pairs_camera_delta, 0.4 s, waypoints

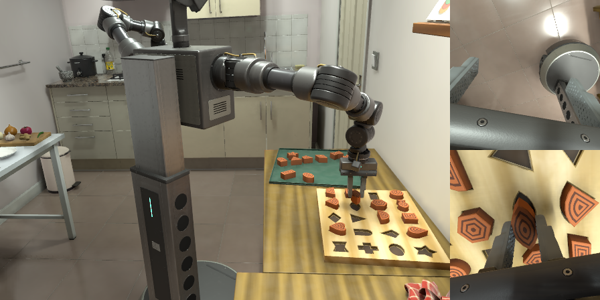R 439 145 1265, 5 94 34, -98 -1 18, 27. L -335 -344 2020, 5 94 34, 76 18 -62, 110. Base. Camera 1433, -5 -94 -34

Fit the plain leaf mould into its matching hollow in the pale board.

R: position x=+2 y=+24 z=+8 rotation rx=-0.1 ry=-0.1 rz=+0.0 grip=-10 | L: position x=+0 y=+0 z=+0 | base forward=+0 left=+0 turn_left=+0.0
